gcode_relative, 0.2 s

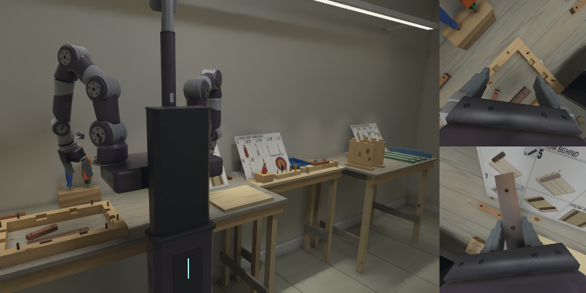R 259 -298 981, 40 23 -89, 53 -85 3, 37. L 285 263 1041, 19 -28 -94, -82 -57 1, 94. Base. Camera -1070 455 1414, 81 -55 -20, -56 -83 2

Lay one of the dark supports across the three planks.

T1 G91 G1 X-24.7 Y-26.8 Z-17.5 A0.2 B0.1 C-5.3 S27.4
T2 G91 G1 X0.2 Y-0.4 Z0.0
